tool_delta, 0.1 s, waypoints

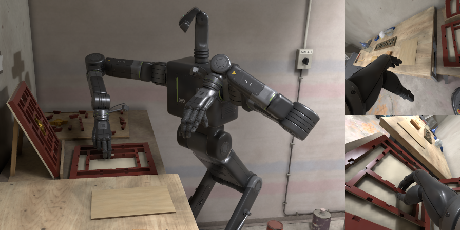R -255 623 1429, 2 100 -1, 18 -2 -98, 7, tips 15 35 124, 23 57 125, 6 57 125, -10 42 56, -22 41 51. L 82 416 1181, 0 100 0, 70 0 72, 96, tips 15 12 123, 21 -106 124, 4 -106 125, -13 -107 122, -28 -104 102. Base. Camera 1497, 1 30 95, 100 -2 0

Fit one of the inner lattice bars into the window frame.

R500498503499500500493t501514495i499493497m500493497r500500501l500500500 L499499500 B500500500
